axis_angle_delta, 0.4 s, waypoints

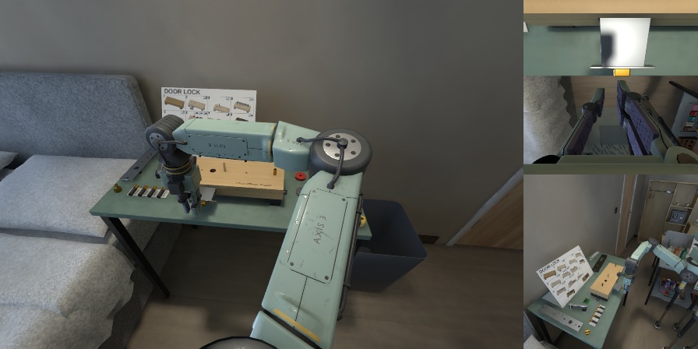R 694 67 78, 0 0 -100, -37 -93 0, 20. Base. Head -16 40. Camera 238 -23 549, 74 -21 -64, -27 -96 0

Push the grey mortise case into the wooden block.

position: 1.8 -0.7 0.0
base: 0.0 0.0 0.0
